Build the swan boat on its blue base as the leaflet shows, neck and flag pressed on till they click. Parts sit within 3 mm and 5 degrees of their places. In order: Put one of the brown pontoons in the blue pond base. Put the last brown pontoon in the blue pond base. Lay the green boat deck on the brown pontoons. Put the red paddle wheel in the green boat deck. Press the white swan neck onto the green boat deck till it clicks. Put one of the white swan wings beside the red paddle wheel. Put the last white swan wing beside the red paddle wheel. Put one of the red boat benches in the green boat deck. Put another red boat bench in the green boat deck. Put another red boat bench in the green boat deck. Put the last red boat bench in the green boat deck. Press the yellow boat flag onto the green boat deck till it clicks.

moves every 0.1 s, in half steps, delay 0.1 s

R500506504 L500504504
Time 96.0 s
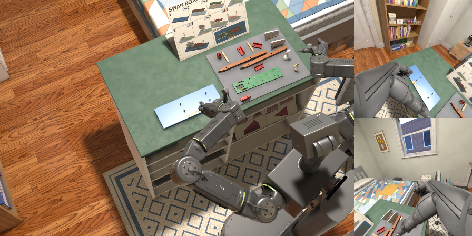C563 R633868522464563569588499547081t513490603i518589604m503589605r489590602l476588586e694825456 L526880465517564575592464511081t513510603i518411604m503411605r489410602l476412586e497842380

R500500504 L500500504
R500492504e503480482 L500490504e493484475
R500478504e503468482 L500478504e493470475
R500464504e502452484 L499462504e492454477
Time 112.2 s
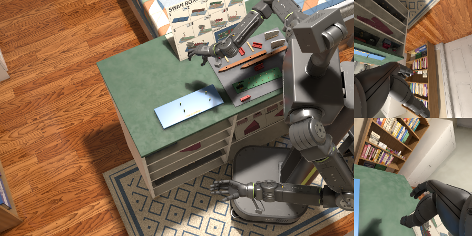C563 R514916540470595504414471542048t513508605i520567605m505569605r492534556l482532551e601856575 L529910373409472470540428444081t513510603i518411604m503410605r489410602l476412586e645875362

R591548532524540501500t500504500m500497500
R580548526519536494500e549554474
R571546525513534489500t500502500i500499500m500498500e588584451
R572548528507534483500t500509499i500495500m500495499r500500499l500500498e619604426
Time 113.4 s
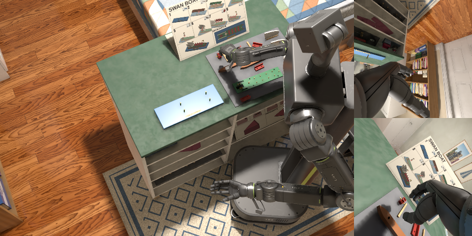C563 R551935556508597521444486582035t513515604i520563605m505563605r492534556l482532550e636890538 L530910373409472470540428444081t513510603i518411604m503410605r489410602l476412586e645875362

R552558521489526482500e489532407
R535548513492516487500e490516453
R518534506e494506481
R508522503
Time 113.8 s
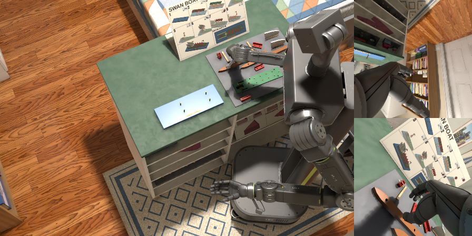C563 R560942560522597512457499590035t513515604i520563605m505563605r492534556l482532550e636896520 L529910373409472470540428444081t513510603i518411604m503410605r489410602l476412586e645875362

hold
hold
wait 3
R500514500
R501516498
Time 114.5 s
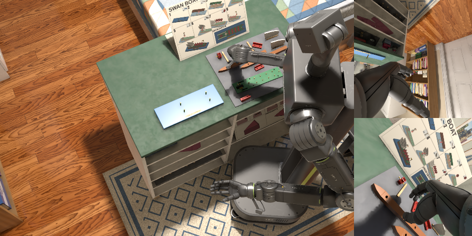C563 R561943560523597511458500591035t513515604i520563605m505563605r492534556l482532550e636896519 L529910373409472470540428444081t513510603i518411604m503410605r489410602l476412586e645875362

R502516497
hold
hold
hold
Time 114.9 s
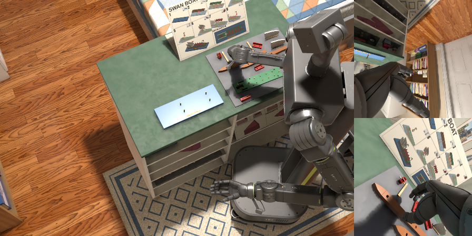C563 R562944560523597511458500591035t513515604i520563605m505563605r492534556l482532550e636896519 L529910373409472470540428444081t513510603i518411604m503410605r489410602l476412586e645875362

hold
R505524504
R512538507500502500500
R520560510
R525574511
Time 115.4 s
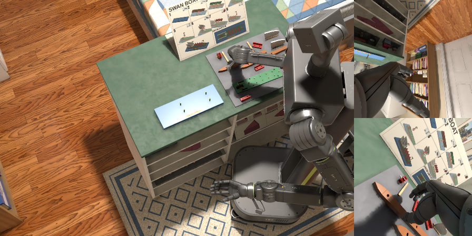C563 R562946560523597511458500591035t513515604i520563605m505563605r492534556l482532550e636896519 L529910373409472470540428444081t513510603i518411604m503410605r489410602l476412586e645875362

R523574509
R518562506
R510540503
hold
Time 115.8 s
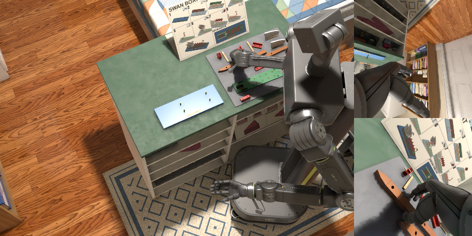C563 R566956562523597511458500591035t513515604i520563605m505563605r492534556l482532550e637896518 L530910373409472470540428444081t513510603i518411604m503410605r489410602l476412586e645875362

hold
R500512500
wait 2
Rt500505500i500495500m500495500
hold
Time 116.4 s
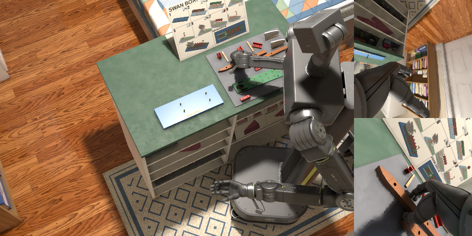C563 R566957562523597511458500591035t513515604i520563605m505563605r492534556l482532550e637896518 L530910373409472470540428444081t513510603i518411604m503410605r489410602l476412586e645875362

Ri500495500m500495500
Rt500504500i500495500m500495500
Ri500495500m500495500
Rt500503500i500495500m500495500
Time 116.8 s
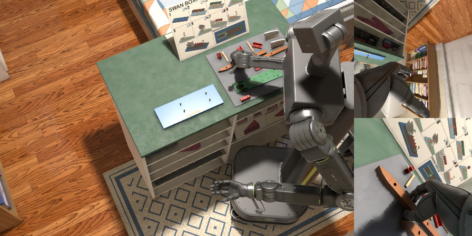C563 R566957562523597511458500591024t513521604i520557605m505557605r492534556l482532550e637896518 L530910373409472470540428444081t513510603i518411604m503410605r489410602l476412586e645875362

Rt500504500i500495500m500495500
Ri500494500m500495500
Rt500499500i500494500m500495500
Rt500504499i499498499m500499499r500500499
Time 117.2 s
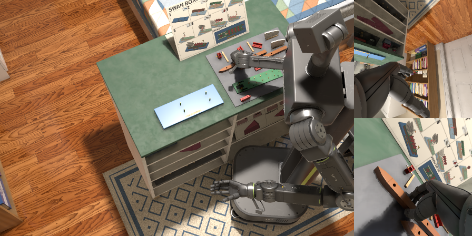C563 R566957562523597511458500591016t513523605i520551606m505552606r492534556l482532550e637896518 L530910373409472470540428444081t513510603i518411604m503410605r489410602l476412586e645875362

Rt501510497i499498498m500498498r500500498l500501499
Rt501515496i499497498m499497498r500500497l501500498
R500498500t501513497i499495498l501500498
R500476500t501511497i499493498m500495498r500500497l501500498
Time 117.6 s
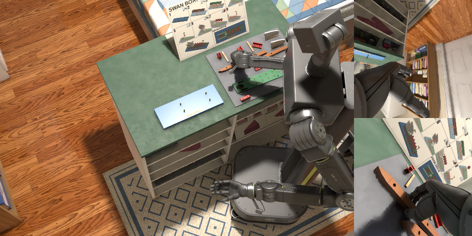C563 R566957562523597511458500591014t513525604i520551605m505551605r492534554l482533549e637896518 L529910373409472470540428444081t513510603i518411604m503410605r489410602l476412586e645875362

R494456495500490500500m500494498l500500498e517490515
R485444487500476500500r500500498l500500498e524484525
R477448478501462498500i499494498r500500498l500500498e527480535
R473462473501454498500e526480539
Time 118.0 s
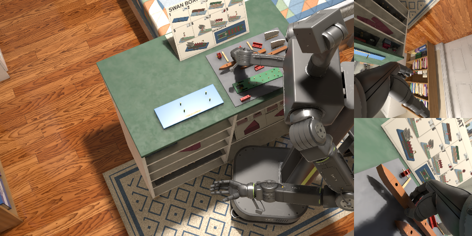C563 R566950561523597512454500589014t513525604i520551605m505551605r492533551l482533546e639895519 L529910373409472470540428444081t513510603i518411604m503410605r489410602l476412586e645875362

R470476470500450500500r500500498l500501498
R470488470500450500500
R468492472500450500500
R470496470500450500500r500501499l500501499
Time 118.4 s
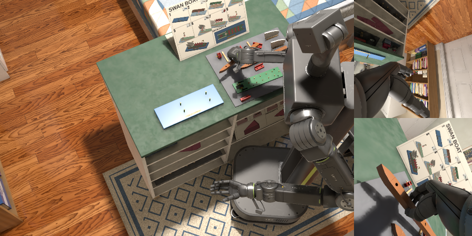C563 R561943557519596518432499574014t513525604i520551605m505551605r492533549l482534544e643892526 L530910373409472470540428444081t513510603i518411604m503410605r489410602l476412586e645875362

R470498470498448499500
R470498470497448500500
R470498470497448500500
R471500472499450502500r499501499l500501500
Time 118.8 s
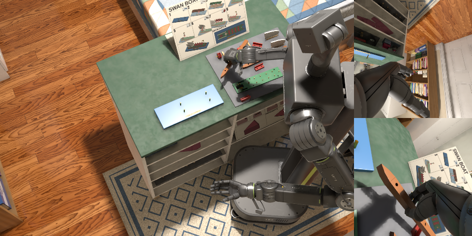C563 R556941552514596523414500551014t513525604i520551605m505551605r492534548l482535543e644888533 L530910373409472470540428444081t513510603i518411604m503410605r489410602l476412586e645875362

R470500473500450500500
R470500473500450500500e486466564
R468498472500450500500e479464569
R470498470497448500500e476462569
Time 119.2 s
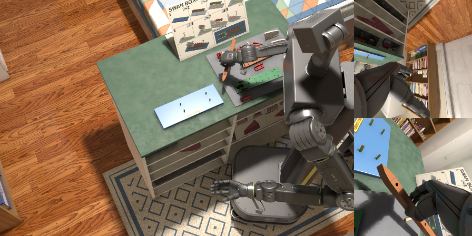C563 R551939548507596526403500525014t513525604i520551605m505551605r491535547l482535543e643884542 L530910373409472470540428444081t513510603i518411604m503410605r489410602l476412586e645875362

R470500470497448500500e472464566
R470500473497448500500e467462565
R470500473500450500500e461460563
R469500475500450500500e456458564
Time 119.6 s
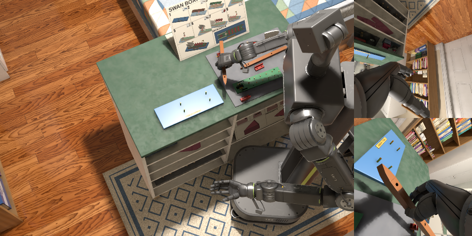C563 R546937543499596526400500496014t513525604i520551605m505551605r491535547l482535543e639878553 L529910373409472470540428444081t513510603i518411604m503410605r489410602l476412586e645875362

R470500473500450500500
R468502472497448500500
R468502472497448500500
R467502474497448500500
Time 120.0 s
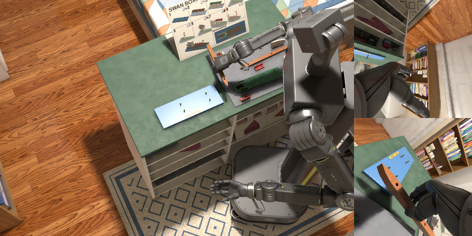C563 R540936538492596525405501468014t513525604i520551605m505551605r491535547l482535543e631872562 L529910373409472470540428444081t513510603i518411604m503410605r489410602l476412586e645875362

R469502475500450500500
R469502475500450500500
R469502475500450500500
R469502475498450499500
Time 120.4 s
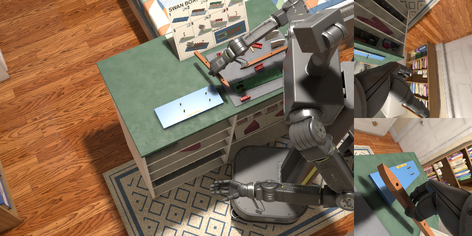C563 R535935533485596522419501442014t513525604i520551605m505551605r491535547l482535543e621865570 L529910373409472470540428444081t513510603i518411604m503410605r489410602l476412586e645875362

R471502476497450500500
R469502475499450502500
R469504475499448502500
R467504474500448500500
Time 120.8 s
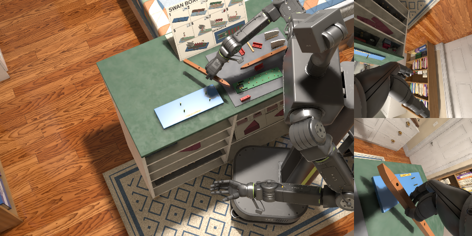C563 R530934529480597517438501421014t513525604i520551605m505551605r491535547l482535543e610860573 L529910373409472470540428444081t513510603i518411604m503410605r489410602l476412586e645875362

R467504474500448500500
R468502472500450500500
R468502472497450500500
R470502473497448500500
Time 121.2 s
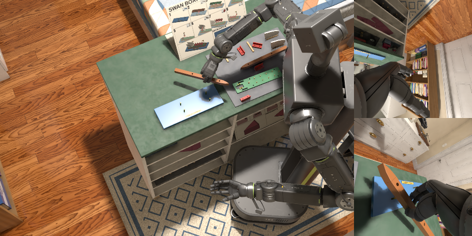C563 R525933525476596510463501407014t513525604i520551605m505551605r491535547l482535543e602861572 L529910373409472470540428444081t513510603i518411604m503410605r489410602l476412586e645875362

R470504473500448500500
R468506472500448500500
R468508472500450500500
R468510472500450500500
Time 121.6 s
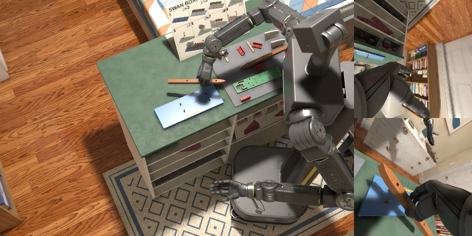C563 R520932520474597502492500400014t513525604i520551605m505551605r491535547l482535543e594865568 L529910373409472470540428444081t513510603i518411604m503410605r489410602l476412586e645875362

R470514473500450500500
R471520472500450500500
R472538474500452500500
R473564475502456501500 L503510500
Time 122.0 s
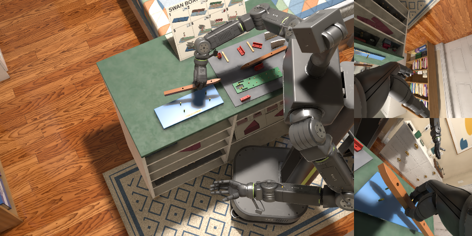C563 R514933516475597495520500402014t513525604i520551605m505551605r491535547l482535543e584870562 L529910373409472470540428444081t513510603i518411604m503410605r489410602l476412586e645875362

R480580480502466501500m500494497r500501499
R489582487
R496556495
R501534498
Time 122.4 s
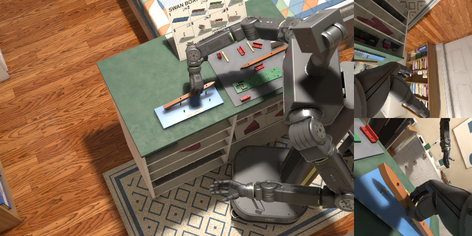C563 R510944512477597489541500409013t513525604i520550605m506551605r491536547l482536543e575875552 L529911373409472470540428444081t513510603i518411604m503410605r489410602l476412586e645875361

hold
hold
R502502501
hold
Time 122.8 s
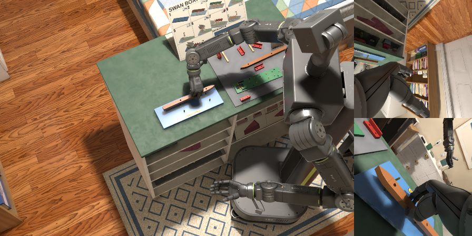C563 R510948512476597490541500409013t513524604i520550605m506551605r491536547l482536543e574876549 L529911373409472470540428444081t513510603i518411604m503410605r489410602l476412586e645875361

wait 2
R503500500
R503496500
R503494500
R502494501
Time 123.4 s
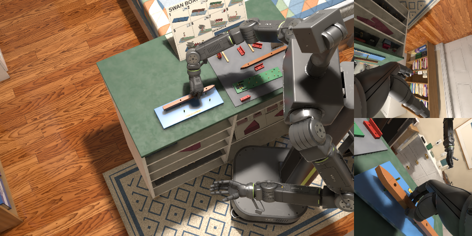C563 R510947512476597490541501409013t513524604i520550605m506551605r491536547l482536543e574876550 L529911373409472470540428444081t513510603i518411604m503410605r489410602l476412586e645875361

hold
hold
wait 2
R501502498499498502500
R501502498498498503500
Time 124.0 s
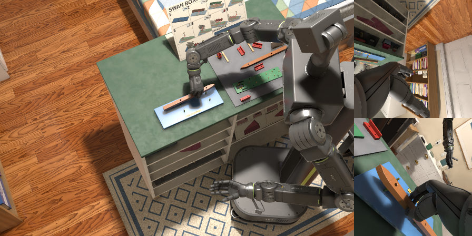C563 R511947512476597490541501409013t513524604i520550605m506551605r491536547l482536543e575876550 L529911373409472470540428444081t513510603i518411604m503410605r489410602l476412586e645875361

R502504497498500506500
R502504497497500510500
R502504497497500510500
R501502498497500510500
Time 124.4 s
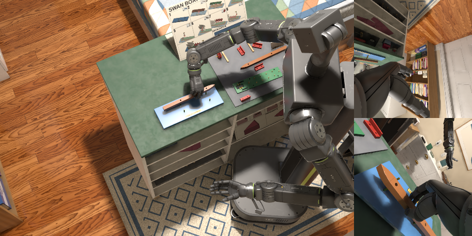C563 R511947512474596489542501409013t513524604i520550605m506551605r491536547l482536543e576876551 L529911373409472470540428444081t513510603i518411604m503410605r489410602l476412586e645875361

R501504498
R500506500
R500508500
R500510500
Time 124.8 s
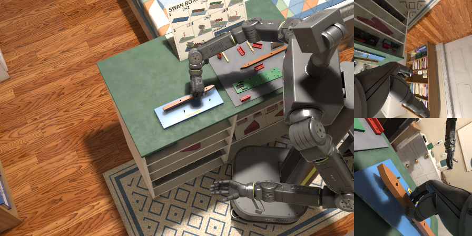C563 R510947511470595488542501409013t513524604i520550605m506551605r491536547l482536543e577877551 L529911373409472470540428444081t513510603i518411604m503410605r489410602l476412586e645875361

hold
R503506500
hold
hold
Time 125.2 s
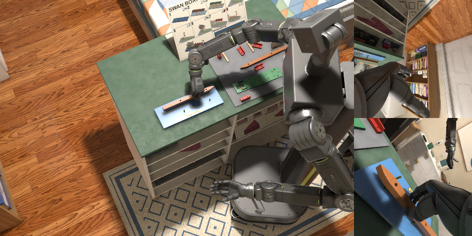C563 R510948511469594488542501409013t513524604i520550605m506551605r491536547l482536543e577877551 L529911373409472470540428444081t513510603i518411604m503410605r489410602l476412586e645875361

hold
R500506500
R500510500503500500500
R501512498
R503516500i499496499
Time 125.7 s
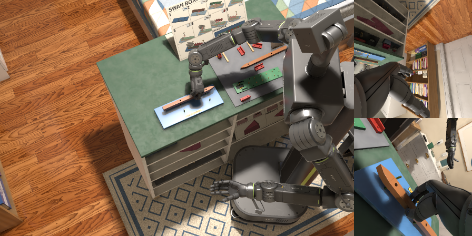C563 R510949511470595488541502409013t513524604i520550605m506550604r491536547l482536543e577877550 L529911373409472470540428444081t513510603i518411604m503410605r489410602l476412586e645875361

R502520501
R502526501
R500502500 L503502500
R500498500
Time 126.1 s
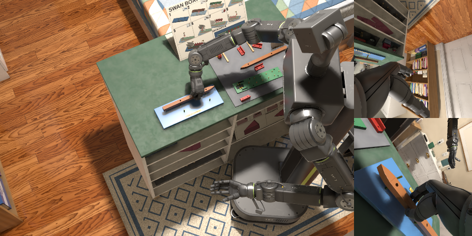C563 R510950511470595489542502409014t512524604i520551605m506550604r491536547l482536543e577877550 L530910373409472470540428444081t513510603i518411604m503410605r489410602l476412586e645875362

hold
hold
R503508500
hold
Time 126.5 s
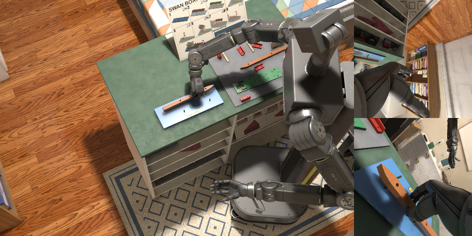C563 R510949511470595489542502409014t512524604i520551605m506550605r491536547l482536543e577877550 L529909373409472470540428444081t513510603i518411604m503410605r489410602l476412586e646875363

hold
R503496500
R503492500502500501500
R503490500505502504500
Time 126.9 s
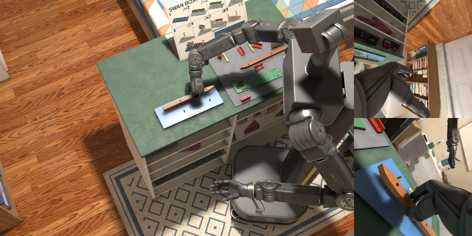C563 R510949511470595489542503409014t512524604i520551605m506550605r491536547l482536543e577877550 L529910373409472470540428444081t513510603i518411604m503410605r489410602l476412586e645875362

R504490498506502505500
R504492498506502505500
R501496498
hold
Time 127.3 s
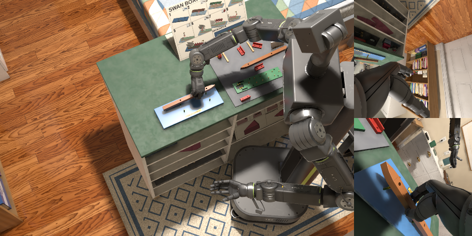C563 R511947511467594492541507409014t513524604i520551605m506550605r491536547l482536543e578877552 L529909373409472470540428444081t513510603i518411604m503410605r489410602l476412586e645875362

hold
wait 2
R502502501499500502500t502512497m499495498
R503504502496498505500
R503506502494498508500
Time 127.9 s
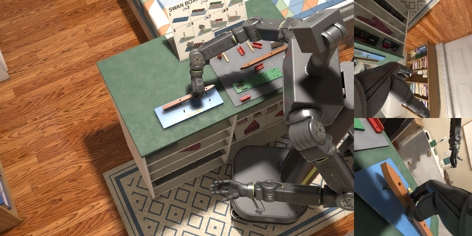C563 R510947511467594493540507409014t513524604i520551605m506551605r491536547l482536543e578876552 L529910373409472470540428444081t513510603i518411604m503410605r489410602l476412586e646875362

R503506502493496512500
R503506502493498512500
R502504501495498511500
R502508501
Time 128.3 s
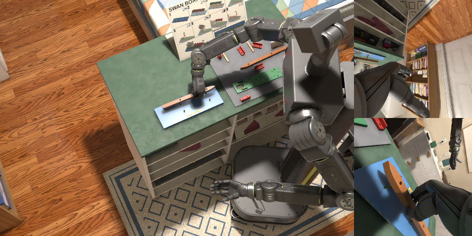C563 R511947511462592489542506409014t513525604i520551606m505551605r491536547l482536543e580877553 L529910373409472470540428444081t513510603i518411604m503410605r489410602l476412586e645875362

R502510501
R500512500
R501512498
hold
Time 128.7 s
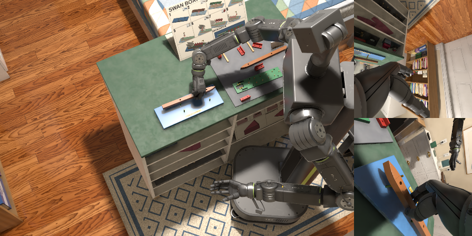C563 R511949512460591487542506409014t513525604i520551606m505551605r491536547l482536543e581878553 L529910373409472470540428444081t513510603i518411604m503410605r489410602l476412586e645875362

hold
hold
R502506501500498500500
R502508501500492500500
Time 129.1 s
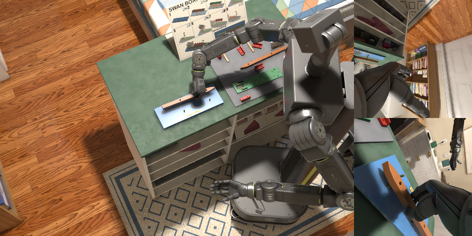C563 R511949511460591487542506409014t513525604i520551605m505551605r491536547l482536543e581878552 L529909373409472470540428444081t513510603i518411604m503410605r489410602l476412586e645875362

R500516503500490500500
R500514500501492498500 L501504498
R503522500
R503524500t500511497i500494498
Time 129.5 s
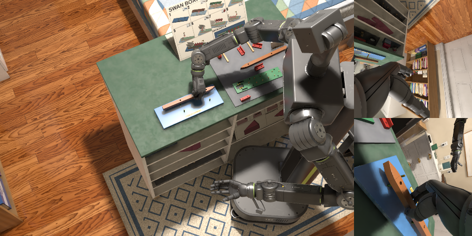C563 R510949511461591486546506411014t513525604i520551606m505550605r491536547l482536543e580878551 L530909373409472470540428444081t513510603i518411604m503410605r489410602l476412586e646875363

R503524500
R502524501
R502518501
R502502501 L503506500
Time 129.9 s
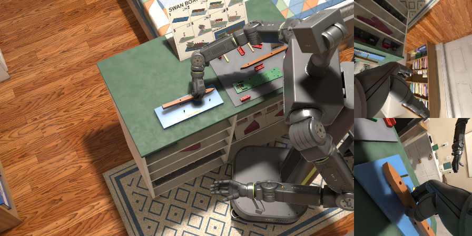C563 R511952511461591486546506411014t513524604i521551605m505550604r491536547l482536543e579879550 L529909373409472470540428444081t513510603i518411604m503410605r489410602l476412586e646875363

R502502501
hold
hold
hold
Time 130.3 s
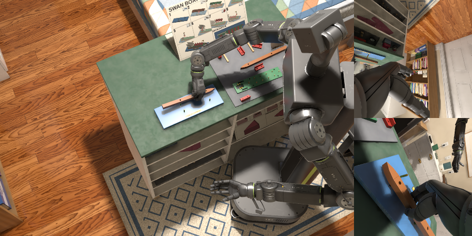C563 R510952512461591486546506411014t513524604i521551605m505550605r491536547l482536543e579879550 L529909373409472470540428444081t513510603i518411604m503410605r489410602l476412586e646875363

Ri498494498m500497499
R503500500
R503496500
R501490498501498498500
